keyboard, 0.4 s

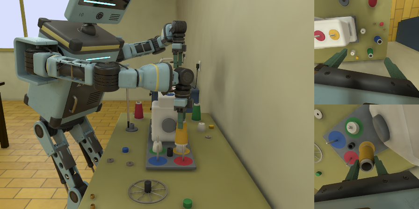R 107 373 1027, 0 100 -1, 29 0 96, 42. L 119 169 1460, -1 100 0, 29 0 96, 110. Base. Camera 517, 0 27 96, 100 0 0

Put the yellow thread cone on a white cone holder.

R> f31 x10
